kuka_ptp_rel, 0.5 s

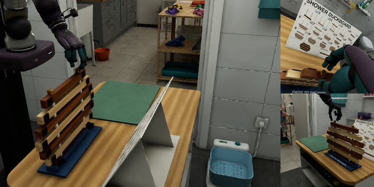R joints 38 16 3 105 19 24 -31, 495 -251 310, -2 -1 -100, 94 -33 -1, 29, tips 15 25 124, 23 69 126, 7 69 125, -10 41 66, -21 39 59. Torso joints 752. Base. Camera 1010 -1160 689, -26 86 -44, 96 28 0

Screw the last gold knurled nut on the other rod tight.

PTP_REL {A1 16.47, A2 13.59, A3 15.20, A4 -17.27, A5 4.48, A6 31.53, A7 -48.84}
